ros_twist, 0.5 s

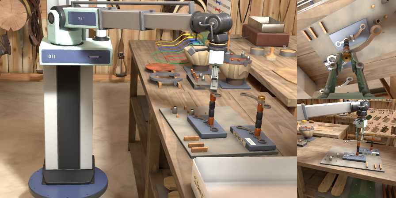R 799 556 197, 0 0 -100, -96 29 0, 22. Camera 2501 75 713, -94 13 -32, 13 99 4

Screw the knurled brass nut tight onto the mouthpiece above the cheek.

twist: {linear: {x: 0.001, y: 0.000, z: 0.000}, angular: {x: 0.00, y: 0.00, z: -0.44}}
gripper: {position: 0.033}
